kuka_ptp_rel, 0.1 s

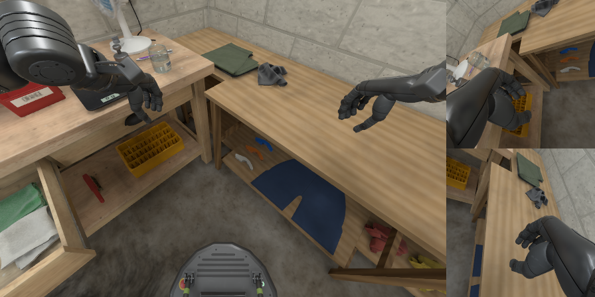R joints 106 82 -76 123 -93 74 -154, 433 -316 984, 0 0 -100, 96 29 0, 30, tips 15 24 125, 21 69 126, 4 69 126, -13 70 122, -27 72 109. L joints 127 58 -102 124 80 -69 54, 462 184 984, 1 0 -100, -96 27 -1, 30, tips 15 -25 124, 21 -69 125, 4 -69 125, -13 -70 121, -27 -72 109. Torso joints 196. Base. Head 0 46. Camera 138 1 1271, 59 0 -81, 0 -100 0

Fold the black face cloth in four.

R: PTP_REL {A1 0.02, A2 0.03, A3 0.02, A4 0.06, A5 0.01, A6 0.02, A7 0.03}
R: GRIP(29.8)
L: PTP_REL {A1 0.03, A2 0.04, A3 0.01, A4 0.06, A5 0.00, A6 -0.02, A7 0.02}
L: GRIP(30.0)
SET_base({forward 13.4, left 0.7, turn_left -2.24})
